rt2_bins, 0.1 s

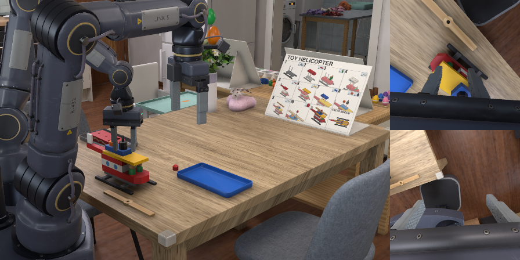R 385 -203 357, 0 0 -100, 0 -100 0, 110. L 377 176 149, 0 1 -100, -81 59 0, 44. Base. Camera -161 -1186 693, 47 82 -32, 87 -50 0

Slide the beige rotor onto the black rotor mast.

0 128 128 128 128 128 128 0 125 119 121 128 127 154 153 128 128 128
